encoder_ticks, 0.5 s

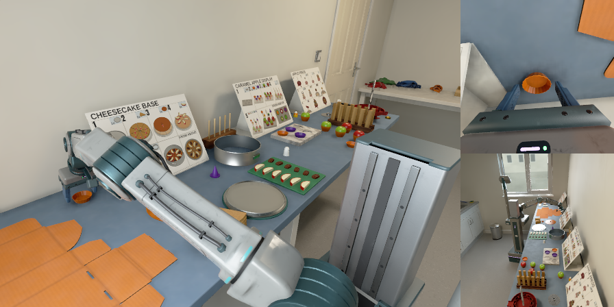R joints 68 66 -34 47 37 51 -13, 186 -778 26, 5 -40 -92, 99 13 0, 73. Torso joints 481. Base. Camera 339 128 544, -60 -68 -42, -76 65 3
2823,2801,1660,2579,2472,2624,1902,73,481,0,0,2048

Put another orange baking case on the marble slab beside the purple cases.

2816,2790,1652,2586,2475,2632,1902,53,480,0,0,2048
